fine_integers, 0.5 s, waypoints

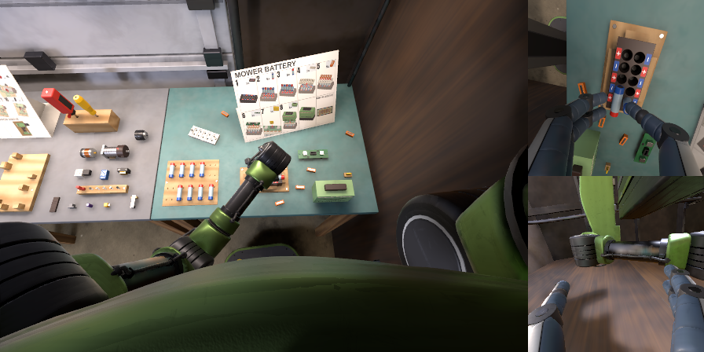R -1 -228 1275, -13 -2 99, -99 3 -13, 126, tips 0 -75 146, 12 74 147, -12 74 147. L 423 -75 973, -7 -4 -100, 100 1 -7, 25, tips 0 22 146, 12 -20 147, -12 -21 147. Base. Head -7 68. Camera 86 -8 1794, 37 -4 -93, -12 -99 0
-108,-22772,127495,-865,-1199,15443,12610,0,-7488,14557,1152,7367,14673,-1151,7367,14673,42283,-7483,97312,-21890,-22129,1182,2509,0,2178,14568,1151,-2026,14670,-1152,-2055,14693,0,0,0,-1200,11909

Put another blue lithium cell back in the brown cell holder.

-97,-22768,127495,-865,-1178,15444,12610,0,-7483,14560,1151,7360,14675,-1152,7360,14675,42277,-7480,92129,-23172,-21231,9,2517,0,2119,14561,1151,-2090,14684,-1151,-2062,14688,6,-1,0,-1214,11895
